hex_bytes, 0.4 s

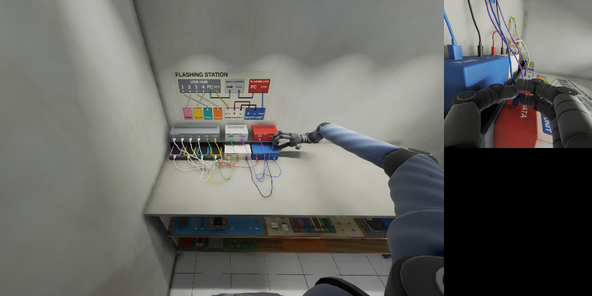R 345 627 803, -98 19 6, -19 -98 -5, 0, tips 0 -12 158, 15 4 158, -15 12 161. Base. Camera 758, 0 65 76, 100 1 0

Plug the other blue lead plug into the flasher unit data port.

7CD7FB809800800800FFF800800800800800800800800800800800800
